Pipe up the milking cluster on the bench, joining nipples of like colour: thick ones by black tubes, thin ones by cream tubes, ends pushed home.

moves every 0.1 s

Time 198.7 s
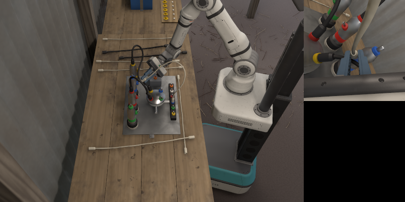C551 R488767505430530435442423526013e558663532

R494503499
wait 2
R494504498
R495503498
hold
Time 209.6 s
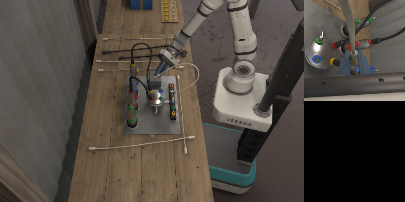C551 R506754499445550433440420490013e585646522

R500500500
R500499500
R500491499502500503500
R500483498505500506500
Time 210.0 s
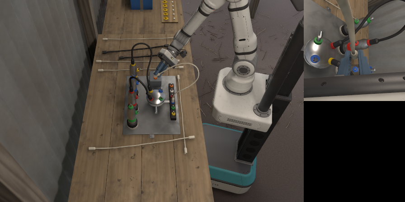C551 R506751499444549434442419489013e586645521

R501477497508499509500
R500475497510499511500
R499475497512499513500
R500475496513499514500
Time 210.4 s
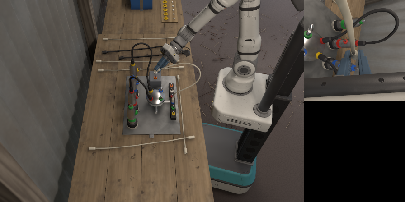C551 R506741497436549441457413475013e599641516

R500475496513499514500
R500476497514499513500
R499477497514499513500
R498478496514499513500
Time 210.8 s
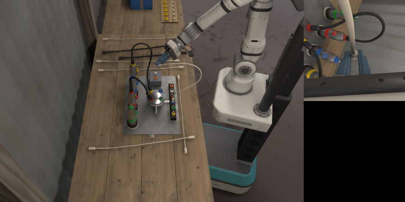C551 R506730496427547450475414457013e613639511

R497478495514499512500
R496479494515498512500
R494479493515498512500
R491480492515498511500
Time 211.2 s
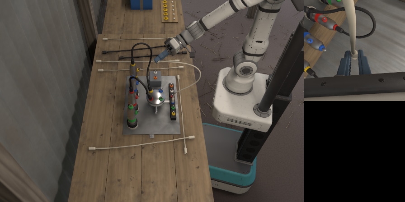C551 R504721493420543458491422438013e622639509

R487483490516497509500
R484486488517496508500
R481492487517496507500
R479496486518496505500
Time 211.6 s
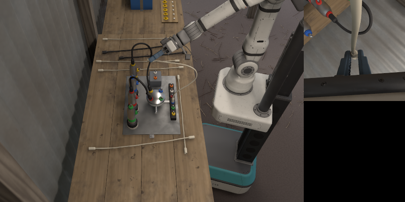C551 R497716488417544465502440420013e623639509

R478501486518496503500
R478505487518496501500
R481512489518496499500
R484516492518497498500
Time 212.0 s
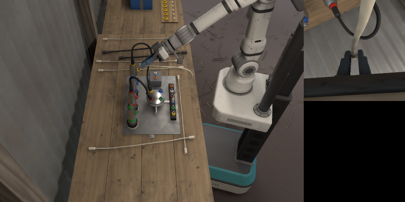C551 R488720482419552473507463407013e614639509

R491517496516497497500
R497516499513498496500
R499515501511499496500
R500516503510498496500
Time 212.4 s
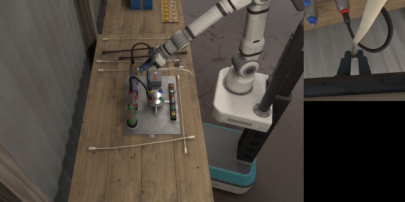C551 R486727482422561482508481402013e608640507

R501513503508498497500
R502507502504499498500
hold
hold
hold
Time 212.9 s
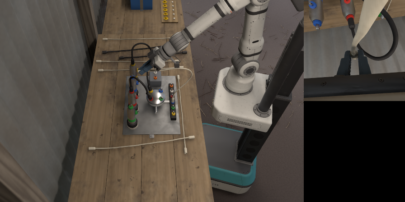C551 R486729483424563484509486401013e606640507

hold
hold
R500499500
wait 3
R500507507505501497500
R501515514509502494500
R501521519511503492500
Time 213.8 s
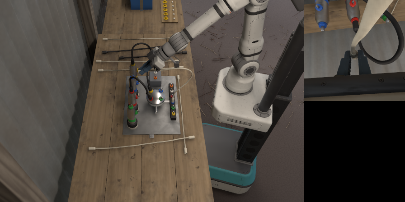C551 R486733485427567489507492401013e604640506

R502522521513503490500
R504522521514502489500
R505522520514502489500
R505522520513502489500
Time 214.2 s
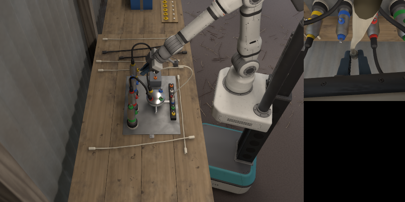C551 R488742494438578506504511401013e597642505

R505521519513501489500
R506521518513499488500
R505520516512498488500
R504521514511498488500
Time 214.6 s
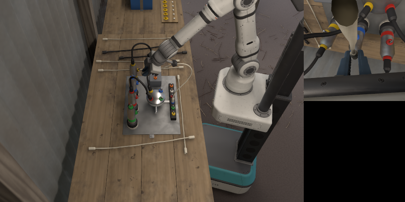C551 R490752502452585521508528404013e589644503

R503522512511496488500
R501522509510494488500
R500522506509494488500
R497521502507493490500
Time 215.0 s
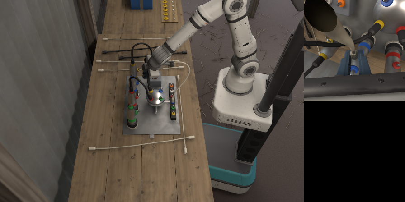C551 R490761506466589531521539410013e579648501

R496519500505493492500
R497511500502495496500
hold
R501500500500500500500
